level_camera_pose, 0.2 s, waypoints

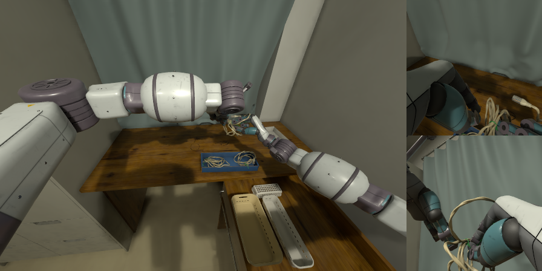R 152 355 590, -90 23 37, 6 -78 62, 0, tips 19 49 154, 25 62 154, 9 56 79. L 93 333 582, 35 87 35, 71 0 -70, 0, tips 20 -50 153, 26 -66 155, 9 -54 86. Base. Head 0 36. Camera 750, 0 58 81, 100 0 0
R538589398410523537506422562000t500500500i500500500m500500500 L523583395535587535571500430000t500500500i500500500m500500500 B500500500 E500500

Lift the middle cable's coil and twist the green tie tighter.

R538588398413525542493408539000t506532486i505474487m500499500 L523583396535587535571500430000t501498499i500502499
